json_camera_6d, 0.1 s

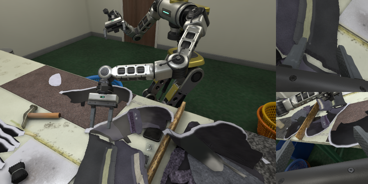R -136 -348 975, 15 79 -59, -95 28 14, 110. L -145 128 631, -8 97 -23, -100 -6 7, 55. Camera 1314, 1 -81 -59
{"right": {"position": [-0.136, -0.348, 0.975], "rotation": [-0.279, -0.543, -0.792, -0.949, 0.282, 0.141], "gripper": 0.110}, "left": {"position": [-0.145, 0.128, 0.631], "rotation": [-0.050, -0.236, -0.970, -0.996, -0.065, 0.067], "gripper": 0.055}}

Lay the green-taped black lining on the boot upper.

{"right": {"position": [-0.136, -0.348, 0.975], "rotation": [-0.279, -0.543, -0.792, -0.949, 0.282, 0.141], "gripper": 0.110}, "left": {"position": [-0.146, 0.147, 0.634], "rotation": [-0.052, -0.236, -0.970, -0.995, -0.065, 0.069], "gripper": 0.055}}
